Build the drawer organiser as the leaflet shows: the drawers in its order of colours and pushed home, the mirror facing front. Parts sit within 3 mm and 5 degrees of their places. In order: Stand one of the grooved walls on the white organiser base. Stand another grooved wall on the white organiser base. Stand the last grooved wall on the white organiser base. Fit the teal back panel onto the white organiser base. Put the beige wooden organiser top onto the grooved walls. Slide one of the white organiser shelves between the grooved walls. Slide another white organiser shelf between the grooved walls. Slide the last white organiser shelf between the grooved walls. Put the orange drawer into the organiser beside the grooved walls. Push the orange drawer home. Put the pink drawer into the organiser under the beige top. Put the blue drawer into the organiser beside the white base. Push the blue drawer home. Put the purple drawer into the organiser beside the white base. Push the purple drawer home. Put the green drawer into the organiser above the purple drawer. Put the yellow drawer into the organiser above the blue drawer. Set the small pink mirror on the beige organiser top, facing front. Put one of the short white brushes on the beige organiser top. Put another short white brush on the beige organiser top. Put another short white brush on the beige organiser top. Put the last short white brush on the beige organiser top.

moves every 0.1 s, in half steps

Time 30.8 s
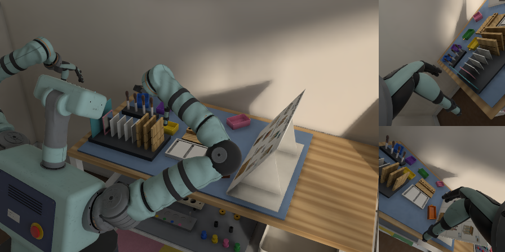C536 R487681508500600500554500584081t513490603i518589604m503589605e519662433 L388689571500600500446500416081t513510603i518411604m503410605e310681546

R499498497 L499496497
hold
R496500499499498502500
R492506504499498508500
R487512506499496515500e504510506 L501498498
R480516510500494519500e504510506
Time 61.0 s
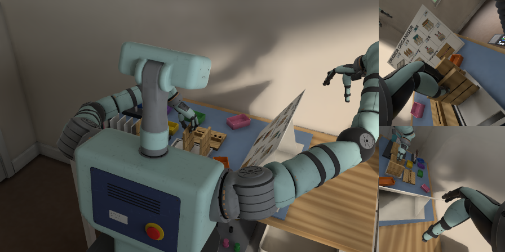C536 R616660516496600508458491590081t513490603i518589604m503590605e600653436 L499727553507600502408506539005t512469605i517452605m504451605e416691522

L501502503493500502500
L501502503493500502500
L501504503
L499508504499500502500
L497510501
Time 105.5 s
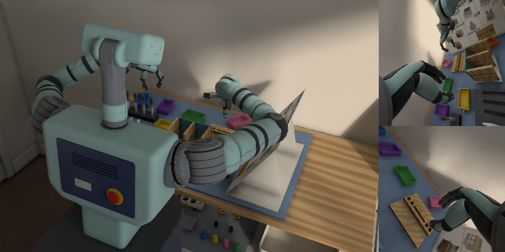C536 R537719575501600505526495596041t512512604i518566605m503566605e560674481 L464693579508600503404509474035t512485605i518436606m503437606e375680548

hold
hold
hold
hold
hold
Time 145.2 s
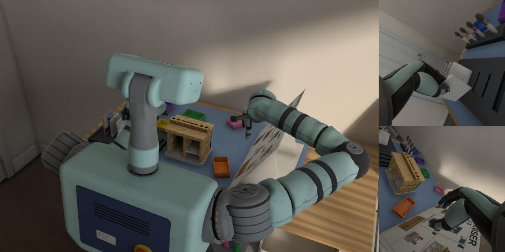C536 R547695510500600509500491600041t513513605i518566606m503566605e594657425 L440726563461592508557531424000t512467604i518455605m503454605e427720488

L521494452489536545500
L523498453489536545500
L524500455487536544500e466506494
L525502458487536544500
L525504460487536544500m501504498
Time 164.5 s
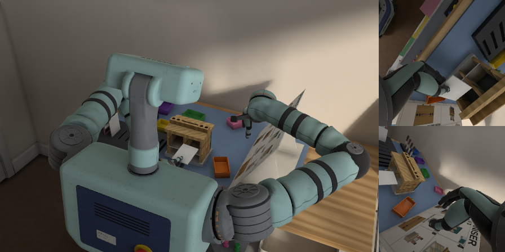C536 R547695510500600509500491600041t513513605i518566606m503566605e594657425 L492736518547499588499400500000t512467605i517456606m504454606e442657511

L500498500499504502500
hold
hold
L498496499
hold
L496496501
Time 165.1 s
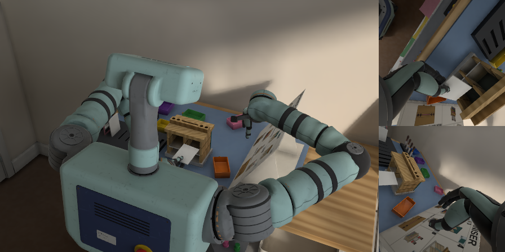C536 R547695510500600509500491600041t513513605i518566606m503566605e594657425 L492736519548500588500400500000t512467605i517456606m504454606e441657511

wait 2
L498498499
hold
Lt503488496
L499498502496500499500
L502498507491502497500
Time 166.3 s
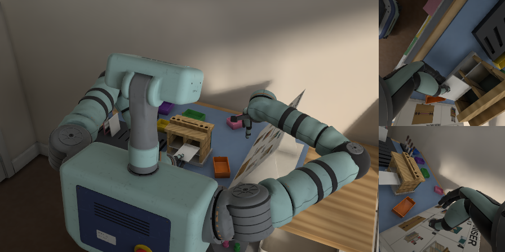C536 R547695510500600509500491600041t513513605i518566606m503566605e594657425 L493737522549504587498400506000t513467605i517456606m504455606e438654512

L506496500500492500500
L508496501500492500500
L508498503500494500500
L506498502500494500500
hold
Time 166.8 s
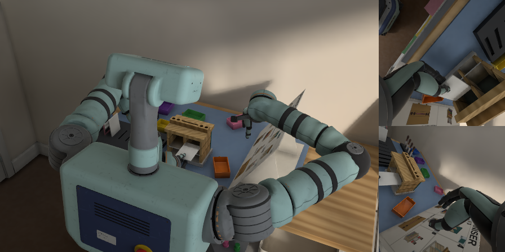C536 R547695510500600509500491600041t513513605i518566606m503566605e594657425 L495737523543505590497400506000t513467605i517456606m504454606e441655511

hold
L504496512
L510496525
L515496535
L519498543
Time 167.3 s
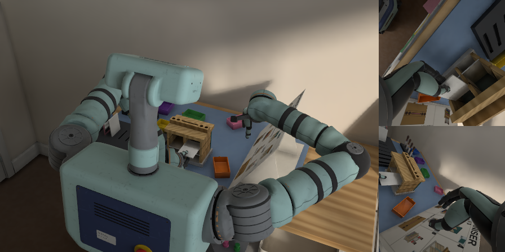C536 R547695510500600509500491600041t513513605i518566606m503566605e594657425 L497737528543505590497400506000t513467605i517456606m504454606e441654511

L519498547
L518496545
L515496537
L513496530
L509496522
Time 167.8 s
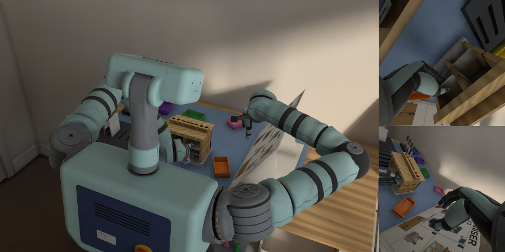C536 R547695510500600509500491600041t513513605i518566606m503566605e594657425 L503737540543505590497400506000t513467605i517456606m504454606e442653511

L505498515e507498498
L501498509e507498498
L501496504
hold
hold
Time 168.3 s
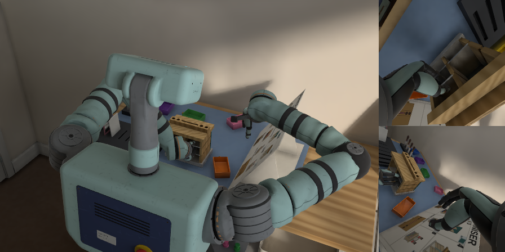C536 R547695510500600509500491600041t513513605i518566606m503566605e594657425 L504736542543505590498400506000t513467605i517456606m504455606e443653510

Lt501491497i500507497m500503499
Lt500497499i500502499m500501500
Lt500501500i500499500m500499500
Lt500501500i499499500m500499500
Lt500502500i499498500m500498500
Lt500502500i500498500m500497500
Lt500506500i500492500m500494500
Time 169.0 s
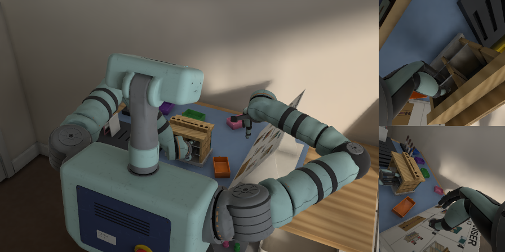C536 R547695510500600509500491600041t513513605i518566606m503566605e594657425 L504737543543505590497400506004t512470605i517453606m504452606e443653510

Lt500504500i500494500m500496500
Li500496499m500498499
hold
L499498497
L495498490t500499500m499500500
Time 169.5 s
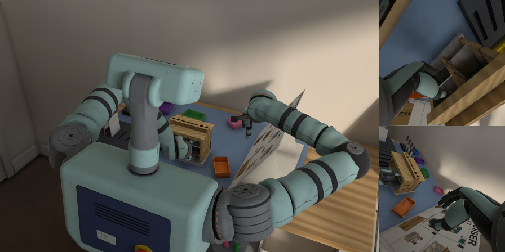C536 R547695510500600509500491600041t513513605i518566606m503566605e594657425 L504737543543505590497400506012t512474605i517448605m504449605e443653510

L490496481
L487496472
L484498467
L485498471500492494500
L486496478498482489500
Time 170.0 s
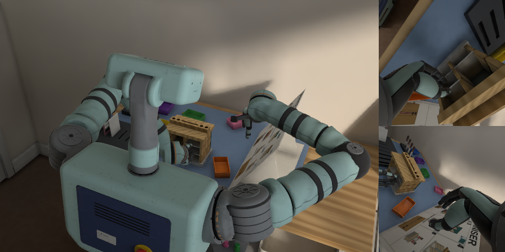C536 R547695510500600509500491600041t513513605i518566606m503566605e594657425 L501737536541504591495400506012t512473605i517448605m503449605e442654511

L481494476495470479500
L471494473493460472500
L463492479494456468500
L458488485495452466500e482520504
L458488494494452464500e477514505
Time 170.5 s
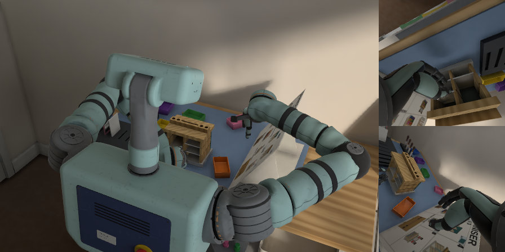C536 R547695510500600509500491600041t513513605i518566606m503566605e594657425 L491735531505504600467406506012t512473605i517448605m503449605e438659512

L458488500496452465500e473514505
L457488508496452465500e471512505
L457484513497452465500
L457486514497452465500
L458486517498452463500
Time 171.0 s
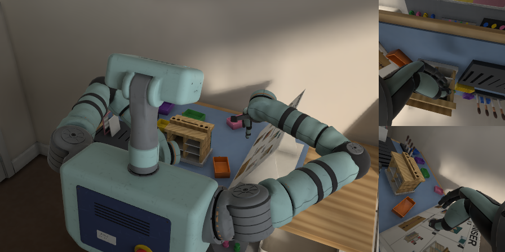C536 R547695510500600509500491600041t513513605i518566606m503566605e594657425 L478732533463515592438423487012t512473605i517448605m503449605e429662514

L457486519500452464500
L458484523502452465500
L460484524502454465500
L459486526504454465500
L458486528504452465500e471492498
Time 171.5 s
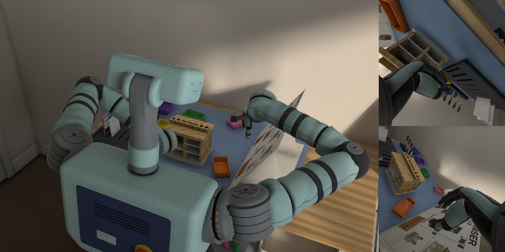C536 R547695510500600509500491600041t513513605i518566606m503566605e594657425 L466730540434533567428447455012t512473605i517448605m503449605e418661514

L458486528504452465500e473490497
L458484528506452466500
L458486528508452465500
L458486530508452465500
L457486532507452467500
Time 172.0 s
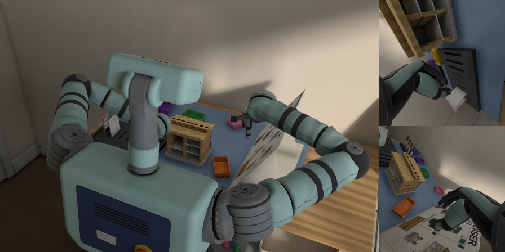C536 R547695510500600509500491600041t513513605i518566606m503566605e594657425 L454727547425555535444473422012t512473605i517448605m503449605e409659513

L459486532509452467500
L459488532511452470500
L459488532511452470500
L459488532511452468500
L458488534512452470500
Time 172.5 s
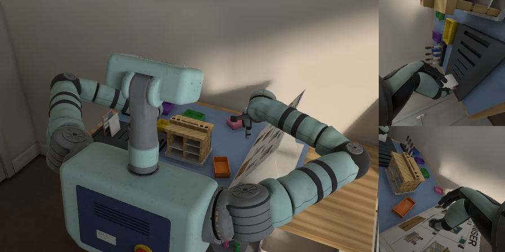C536 R547695510500600509500491600041t513513605i518566606m503566605e594657425 L443725556436576507482493402012t512473605i517448605m503449605e401657511

L458490534512450470500
L458490534514450471500
L459490532516450474500e494496498
L460492535516450474500e498496499
L462492535516450474500
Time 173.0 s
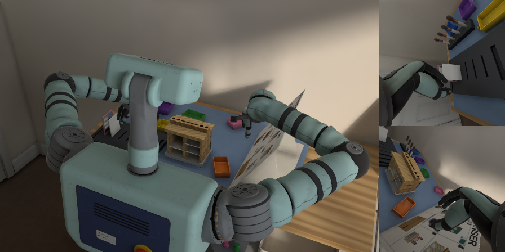C536 R547695510500600509500491600041t513513605i518566606m503566605e594657425 L432724566460591491530504405012t512473605i517448605m503449605e398656509

L464494536515450476500
L466498537517448476500
L468500537517448476500
L472502539516450478500
L478508539517450481500
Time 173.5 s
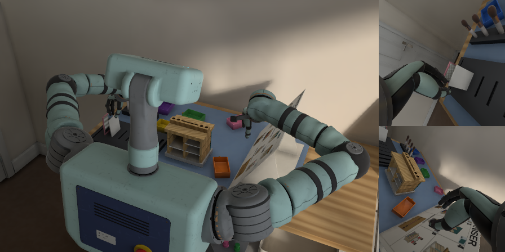C536 R547695510500600509500491600041t513513605i518566606m503566605e594657425 L424725578488599492574504433012t512473605i517448605m503449605e400659510

L486510535517452483500
L493508525513464488500
L499506515509478493500
L501502504506490496500
hold
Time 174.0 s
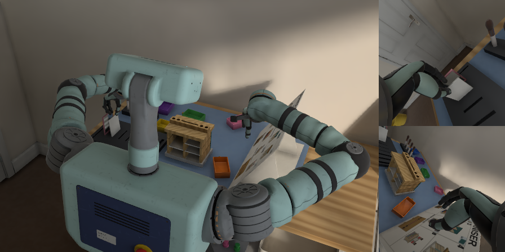C536 R547695510500600509500491600041t513513605i518566606m503566605e594657425 L422728585500600500591500458012t512473605i517448605m503449605e406663512

L499496497500500500500
hold
hold
hold
hold
L502494494
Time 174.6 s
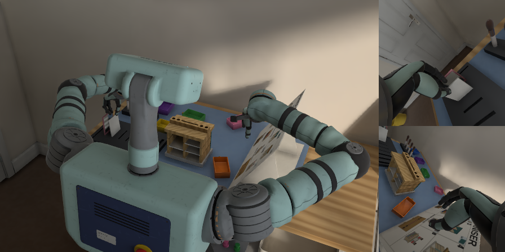C536 R547695510500600509500491600041t513513605i518566606m503566605e594657425 L422728585500600500591499458012t512473605i517448605m503449605e406664512

hold
hold
L501496496
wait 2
L494504500498500493500
L489514502494500487500
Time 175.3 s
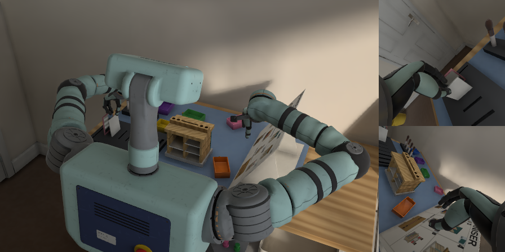C536 R547695510500600509500491600041t513513605i518566606m503566605e594657425 L422729585502600499590497457012t512473605i517448605m503449605e405664512

L490524499495500490500
L497530497
L501524498
L501516496
L499506496
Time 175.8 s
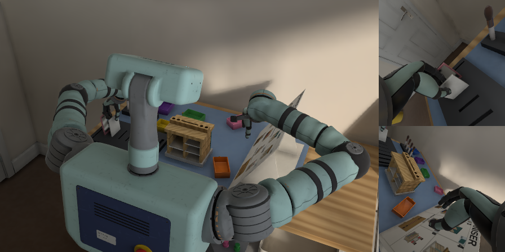C536 R547695510500600509500491600041t513513605i518566606m503566605e594657425 L421736585507600497590492458011t512473605i517448605m503450605e406668512

Lm500497501
hold
hold
Lt500494499i500504500m500504500
hold
Lt500494500i500504500m500505500
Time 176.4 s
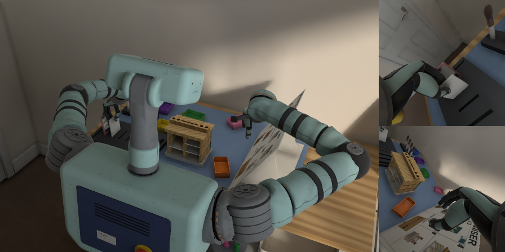C536 R547695510500600509500491600041t513513605i518566606m503566605e594657425 L421736585506600497590493458007t512470605i517449605m503452605e406668512

Lt500496500i500504500m500504500
Lt500501500i500504500m500499500
Li500505500
Li500505500
Lt501493498i500501499m500502499
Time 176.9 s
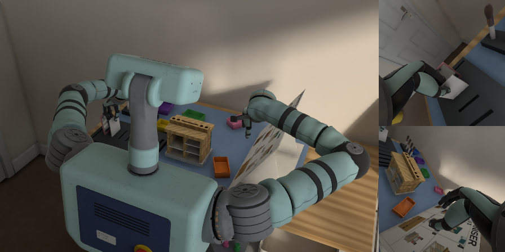C536 R547695510500600509500491600041t513513605i518566606m503566605e594657425 L421736585507600497590492458003t512470605i517455606m503454605e406668512

Lt501488497i500502498m500504499
Lt501485495i500504497
Lt501488496i500506497m501504499
L499494497
L499488497
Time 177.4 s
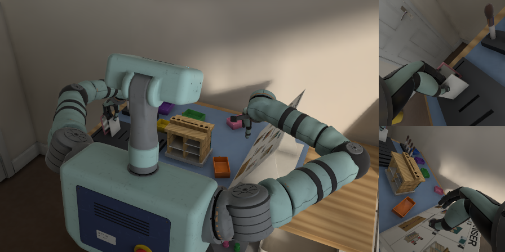C536 R547695510500600509500491600041t513513605i518566606m503566605e594657425 L421736585507600496590492458000t513466604i518454605m504454605e406668512

L501482496m500505498
L501476496
L499472497
L501474496499504502500
L501476496495512507500
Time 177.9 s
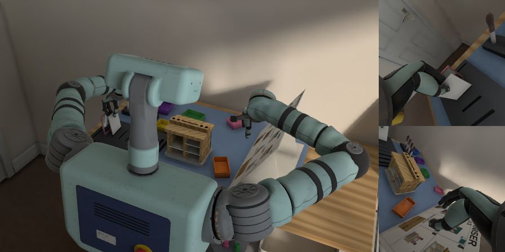C536 R547695510500600509500491600041t513513605i518566606m503566605e594657425 L421731585506600496590493456000t513467604i518454605m503455605e405665512

L504472495493524513500
L507464492490538518500
L513462488486548523500
L517464481486550527500e500476500
L522470474486550529500
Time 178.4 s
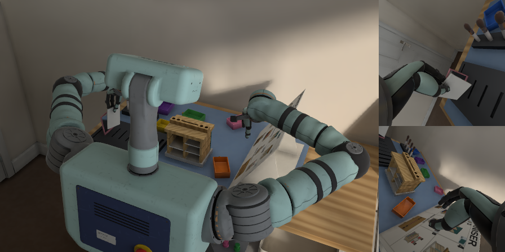C536 R547695510500600509500491600041t513513605i518566606m503566605e594657425 L423722582484598488568502427000t513467604i518454605m503455605e403660511

L526478469486550529500
L526486467486550529500
L526490467487548531500
L524494468488548534500
L523498470488548534500
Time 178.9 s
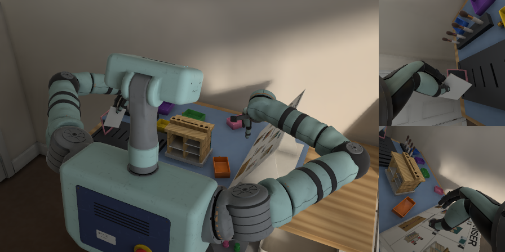C536 R547695510500600509500491600041t513513605i518566606m503566605e594657425 L428719575453588491529506405000t513467604i518454605m503455606e401656510

L523500472488546534500
L521500471487544536500
L518502472489544537500
L517504474489544537500
L516506474489544538500e508502503
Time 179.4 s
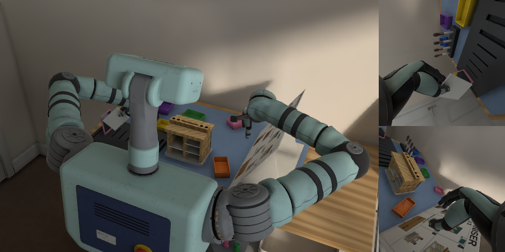C536 R547695510500600509500491600041t513513605i518566606m503566605e594657425 L434720568424563513480496402000t513467604i518454605m503455606e401657511

L515506476491544539500e509502503
L515506476492542540500e509504503
L516508474492542542500e508506503
L516508474490542541500e508506503
L516508472489540543500e509504503
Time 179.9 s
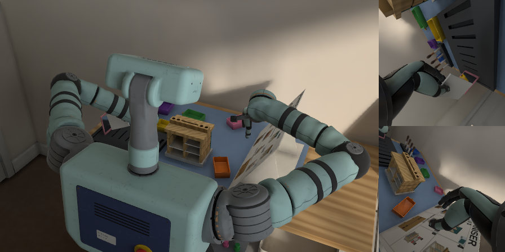C536 R547695510500600509500491600041t513513605i518566606m503566605e594657425 L438721562416533544447473420000t513467604i518454605m503455606e402657511

L518508468491540544500e516504503
L518510466492540542500
L520510462492540542500
L523508459491540544500
L526506456489540543500
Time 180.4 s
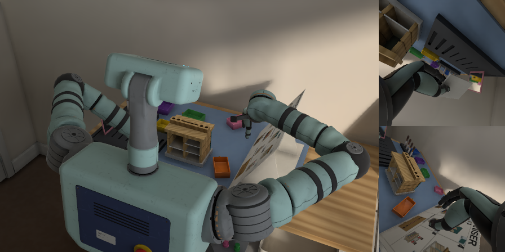C536 R547695510500600509500491600041t513513605i518566606m503566605e594657425 L444724554432505573438442447000t513467604i518454605m503455606e405658512

L527508452489540543500
L531508449492540542500e525494507
L534506446490540541500e532490507
L538506441490542541500e534494506
L540506440491544539500e537494504
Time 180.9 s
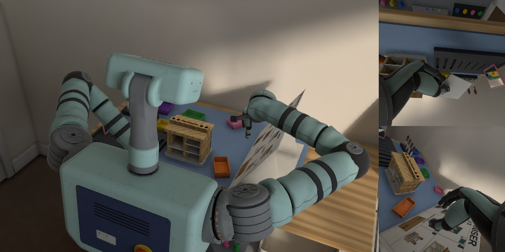C536 R547695510500600509500491600041t513513605i518566606m503566605e594657425 L454726540468492594452415477000t513467604i518454605m503455606e412657513

L542508441491544537500e543494504
L546510442493544538500e547492506
L547514451494546536500e537502502
L545518463494548534500e519510500
L542522477498548531500e499514502
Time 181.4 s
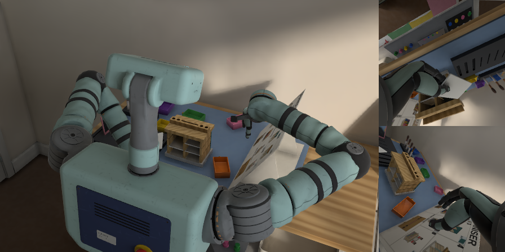C536 R547695510500600509500491600041t513513605i518566606m503566605e594657425 L468731526515495599480402498000t513467604i518454605m503455606e421657514

L534524493500548530500e487516500
L524520504500542523500e481502500
L514514509501532515500e482502498
L508506507501518509500t501490497i499507497m500506497e485502499
L502500501501508503500
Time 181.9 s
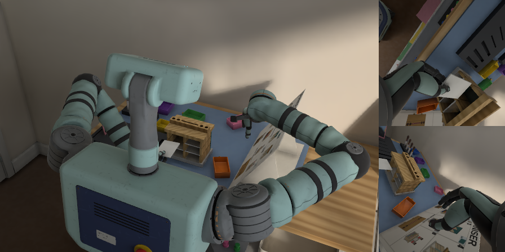C536 R547695510500600509500491600041t513513605i518566606m503566605e594657425 L476736526547500588500400500000t513467604i518454605m503455605e417659514

hold
L498498499500500500500
hold
L501496498
hold
L501498498504502501500
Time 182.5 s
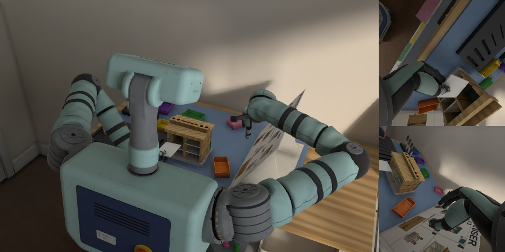C536 R547695510500600509500491600041t513513605i518566606m503566605e594657425 L476736526548500588500400500000t513467605i518455605m503456605e417659514

L500498500512506502500
L498500499516510503500e485526499
L498500499516510503500
L499500504512508502500
L501498504506504502500
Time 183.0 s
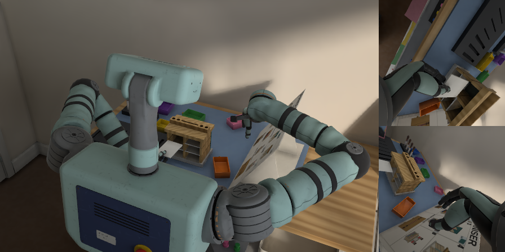C536 R547695510500600509500491600041t513513605i518566606m503566605e594657425 L476737527555491583502401488000t513467605i518455605m503456605e415663513

L501496503
hold
L500498500
hold
hold
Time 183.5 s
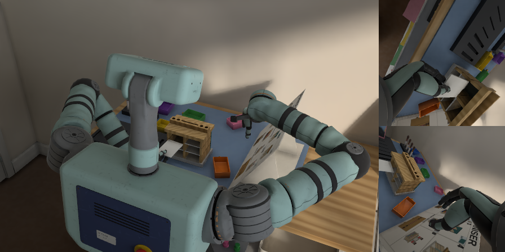C536 R547695510500600509500491600041t513513605i518566606m503566605e594657425 L477737528555491583503401488000t513467605i518455605m503456605e416663513

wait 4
L499498497503500499500
L499498497504500499500
L501498503t500488496i500506498m501504498
L502498507
L500496506500498500500
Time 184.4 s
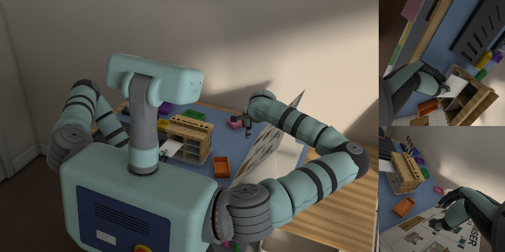C536 R547695510500600509500491600041t513513605i518566606m503566605e594657425 L477737529555490583502401486000t513467605i518455605m503456605e416664513

L499496502500496500500
L504498501500494500500
L506498500502492501500
L508496501502492501500
L509496503500494500500
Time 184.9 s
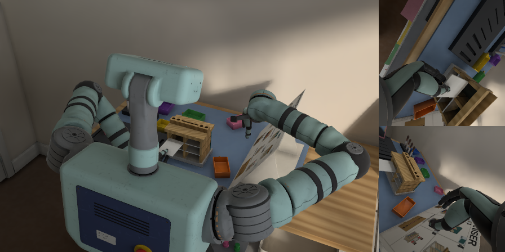C536 R547695510500600509500491600041t513513605i518566606m503566605e594657425 L478737530550489586504401486000t513467605i518455605m504456605e418666514

hold
hold
hold
L505496510
L512496525
